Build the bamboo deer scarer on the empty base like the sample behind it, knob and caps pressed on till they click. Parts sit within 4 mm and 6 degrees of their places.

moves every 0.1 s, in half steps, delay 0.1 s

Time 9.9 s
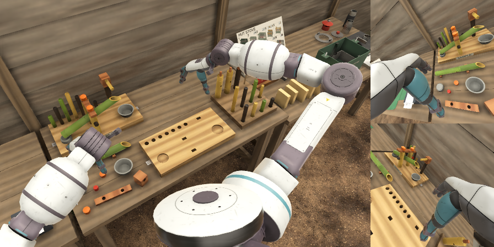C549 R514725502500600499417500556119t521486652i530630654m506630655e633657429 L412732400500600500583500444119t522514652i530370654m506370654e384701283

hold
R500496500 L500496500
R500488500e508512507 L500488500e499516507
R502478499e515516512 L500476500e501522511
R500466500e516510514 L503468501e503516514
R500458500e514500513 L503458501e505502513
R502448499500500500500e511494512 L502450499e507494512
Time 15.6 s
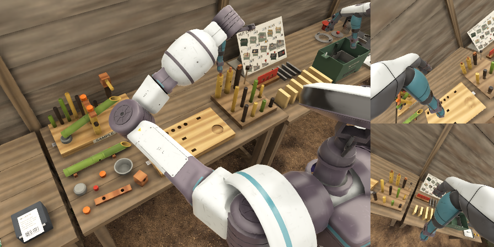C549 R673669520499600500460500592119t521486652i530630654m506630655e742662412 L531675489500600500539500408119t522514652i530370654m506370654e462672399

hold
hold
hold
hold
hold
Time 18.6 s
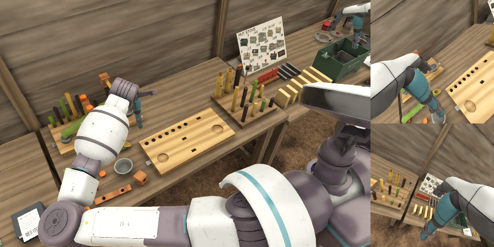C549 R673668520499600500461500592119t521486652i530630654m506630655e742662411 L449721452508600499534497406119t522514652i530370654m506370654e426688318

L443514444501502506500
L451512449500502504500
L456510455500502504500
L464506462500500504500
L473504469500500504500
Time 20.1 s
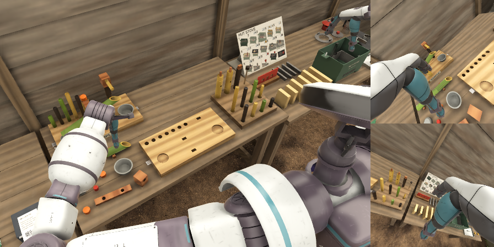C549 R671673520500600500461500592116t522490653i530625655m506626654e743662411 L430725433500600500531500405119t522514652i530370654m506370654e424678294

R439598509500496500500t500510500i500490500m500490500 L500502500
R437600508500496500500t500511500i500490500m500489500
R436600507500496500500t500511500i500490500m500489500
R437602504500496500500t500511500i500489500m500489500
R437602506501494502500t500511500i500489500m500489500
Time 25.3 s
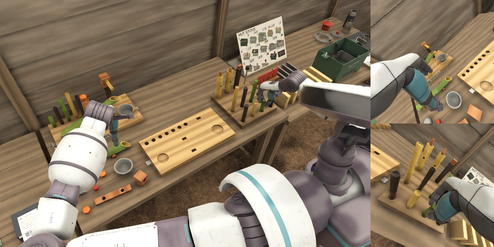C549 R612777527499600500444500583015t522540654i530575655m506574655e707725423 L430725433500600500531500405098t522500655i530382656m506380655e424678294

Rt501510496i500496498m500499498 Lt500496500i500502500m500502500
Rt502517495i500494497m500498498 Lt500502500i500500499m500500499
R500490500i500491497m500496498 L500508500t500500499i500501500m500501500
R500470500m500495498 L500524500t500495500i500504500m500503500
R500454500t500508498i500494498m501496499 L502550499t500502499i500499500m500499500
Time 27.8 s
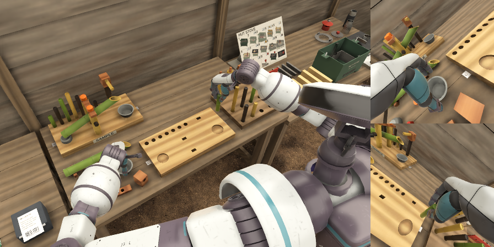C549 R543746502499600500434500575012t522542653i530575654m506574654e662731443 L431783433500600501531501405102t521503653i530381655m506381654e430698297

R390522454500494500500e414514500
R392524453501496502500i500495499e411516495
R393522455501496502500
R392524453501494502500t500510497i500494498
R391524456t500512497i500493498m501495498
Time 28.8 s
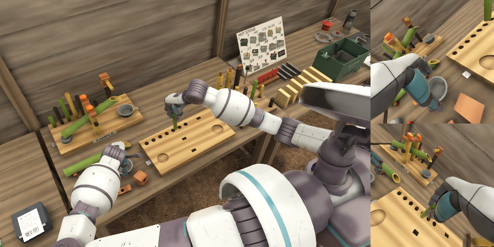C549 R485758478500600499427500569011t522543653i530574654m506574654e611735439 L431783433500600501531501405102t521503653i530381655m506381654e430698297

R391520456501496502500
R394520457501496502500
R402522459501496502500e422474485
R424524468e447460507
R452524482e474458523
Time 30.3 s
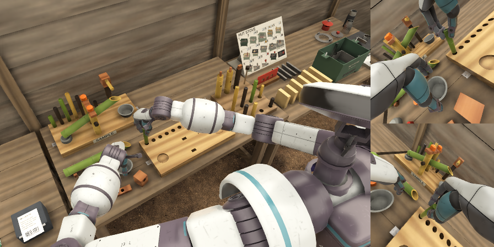C549 R454767466499600500425500566012t522542653i530574654m506574654e589725437 L431783433501600501531501405102t521503653i530381655m506381654e430698297

R500514496e502498504
R499514498e503492510
R501510502
hold
hold
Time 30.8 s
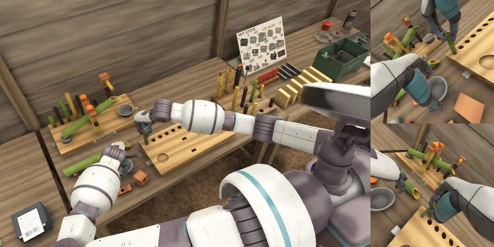C549 R454770465499600500425500566012t522542653i530574654m506574654e590725438 L431783433501600501531501405102t521503653i530381655m506381654e430698297

hold
hold
R500512500
R500522500
R500528500
R500522500
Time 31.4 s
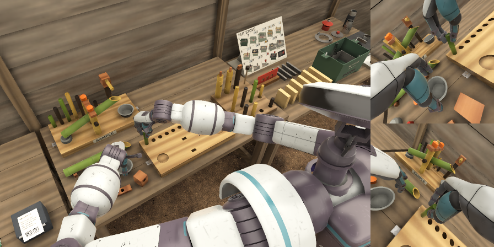C549 R454772465499600500425500566012t522542653i530574654m506574654e590726437 L431783433501600501531501405102t521503653i530381655m506381654e430698297

R502514499
hold
R500502500
hold
hold
Rt499511497i499494498m501495498 L500518500
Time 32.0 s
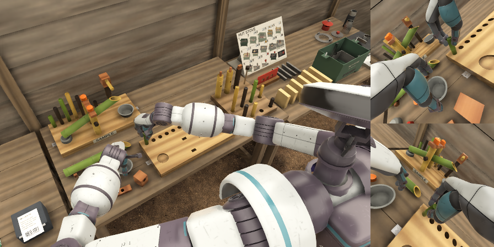C549 R454775465499600500425499566012t522542653i530574654m506574654e590727436 L431782433501600501531501405102t521503653i530381655m506381654e430698297

Rt500512497i499493498 L500534500
Rt500513496 L500542500
L499534503
L501522502
hold
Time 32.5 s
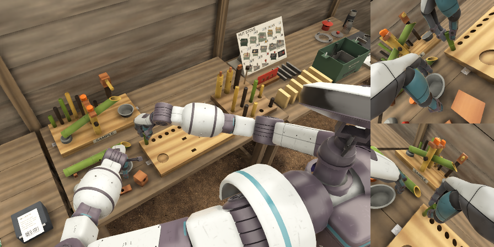C549 R454775465499600500425499566011t522543653i530574654m506574654e590727436 L430789433501600501531501405102t521503653i530381655m506381654e431701298

hold
hold
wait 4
L497500499
hold
hold
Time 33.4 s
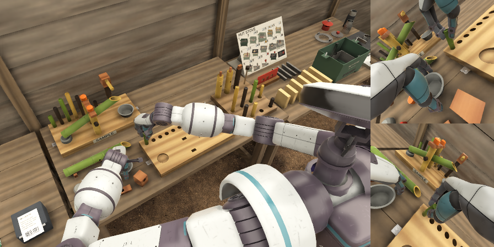C549 R454775465499600500425499566011t522543653i530574654m506574654e590727436 L430790433500600501531501405102t521503653i530381655m506381654e431702298

hold
Rt499509497i500494498m500496498 Lt500498500i500501500m500502500
Rt500503499i500498499m500499499 Lt500495500i500505500m500505500
Rt500499500i500501500m500501500 Lt500495500
Lt500495500i500504500m500505500
Rt500499500i500501500m500501500 Lt500495500i500505500m500505500
Ri500501500m500501500 Lt500495500m500505500
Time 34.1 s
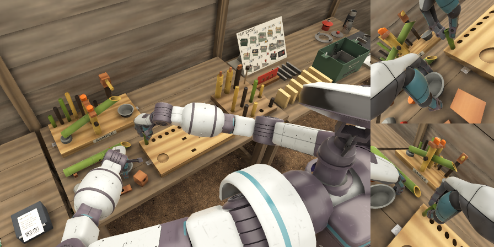C549 R454775465499600500425500566015t522541653i530576654m506576654e590727436 L430791433501600501531501405088t522497653i530387655m506388654e431702298

Rt500497500i500503500m500503500 Lt500495500i500505500m500505500
Rt500492500i500508500m500508500 Lt500495500i500505500m500505500
Rt499490500i500510500m500510500 Lt500501500i500505500m500505500
Ri500507501m500507501 Lt500501500i500499500m500505500
Lt500495500i500502500m500501500
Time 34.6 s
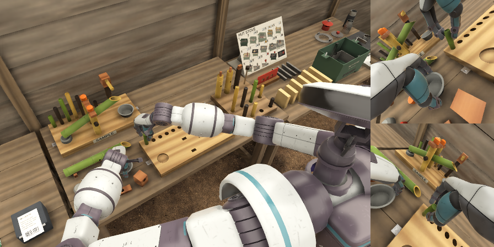C549 R454775465499600500425500566032t522532653i530585654m506585654e590727436 L430791433501600502531501405080t521494653i530393655m506394655e431702298

Lt501483500i500508500m500502500
Lt501473498i500515499m500506499
Lt501472498i500517499m500508499
R500496500 Lt501473497i500519499m500511498
R502480499
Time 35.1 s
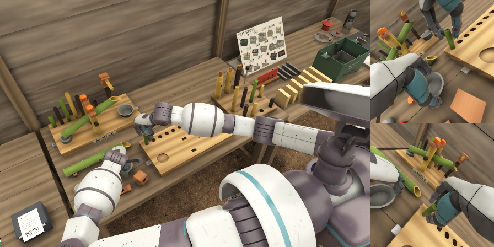C549 R454775465499600500425500566036t521530653i530586655m506586655e590727436 L430791433501600501531501405075t521489653i530394654m506394655e431702298

R503462501 L500496500i499519499
R503456501 L500486500
R505462502 L503474501
R523470506e522490520 L510462506
R546472514500498500500 L524454512
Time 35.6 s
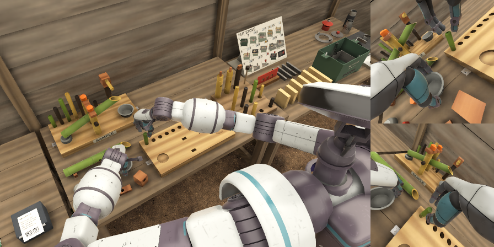C549 R455767465499600500425499566036t521530653i530586655m506586655e591725438 L431787433500600502531501405074t521489653i530394654m506394654e431701297

R578480527500496500500 L552448522
R599490534498494501500 L581448530
R613494538499494498500 L603456532e505518531
R614492540499494498500 L612466527
R613488538499494498500e610496528 L614476528
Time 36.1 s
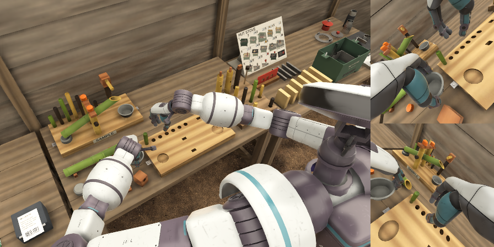C549 R476763473499600500422499563036t521530653i530586655m506586655e609726445 L448776438500600502531501405074t521489653i530394654m506394654e431702301

R614494537497492499500e613496526 L615488530
R614492537499492498500e612492520 L614492540
R614492540499492498500e609490515 L610496550
R614490540499492498500e608486511 L608498559
R614494537497492499500e609484506 L604504560
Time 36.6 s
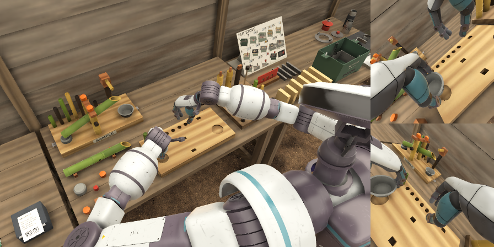C549 R505760482499600501419499558036t521530653i530586655m506586655e637725450 L476773448501600502531501405074t521489653i530394654m506394654e436714314

R613492538500494500500e607480502 L603502563
R613488538500494500500 L602500564
R614492537499494498500 L603502563
R613490538497492499500 L602502561e557542592
R613490538497492499500 L603502563e559534591
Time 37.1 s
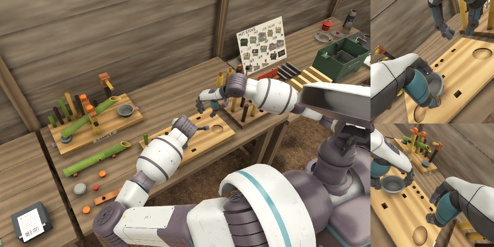C549 R533758491499600501415499553036t521530653i530586655m506586655e665720450 L502774463501600501531501405074t521489653i530394655m506394654e449728336

R613494538499494498500 L602504564e564530588
R613492538500494500500 L602506564e571530587
R612494536500494500500 L602506564e573526583
R614494537499494498500 L602506561e575522583
R610490537499494498500 L601502562e576516580
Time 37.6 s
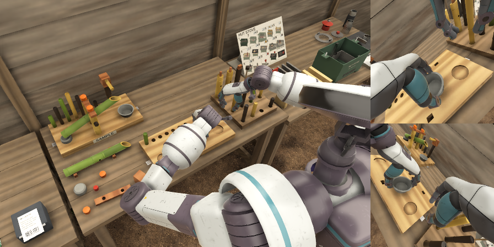C549 R562757500499600501412499548036t521530653i530586655m506586655e689712445 L528776479501600501531500405074t521489653i530394655m506394654e466736359

R602490535497494499500 L593504557e572510573
R587496529 L581510550e567508558
R558504519500498500500 L554514535e546506537
R532518510500498500500 L531520520
R511534503 L512518505
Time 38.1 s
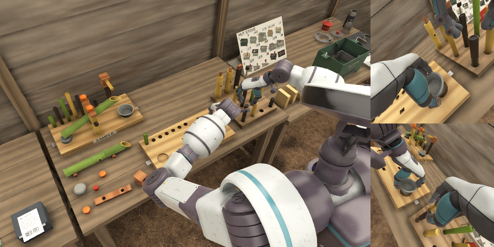C549 R583756507499600500410499544036t521530653i530586655m506586655e705703440 L547779492501600501531500405074t521489653i530394655m506394654e483738375

R502540504
R499544498
R501544497
R500526500
R500510500
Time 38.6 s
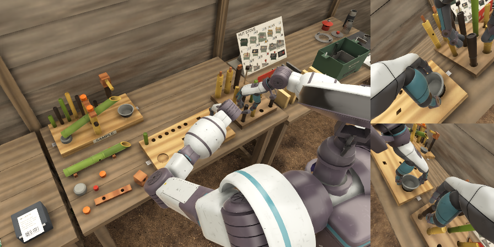C549 R584767508500600500410500544036t521530653i530586655m506586655e705707438 L548780492501600501531501405074t521489653i530394655m506394654e484739376

hold
hold
hold
hold
L500506500
L499512498
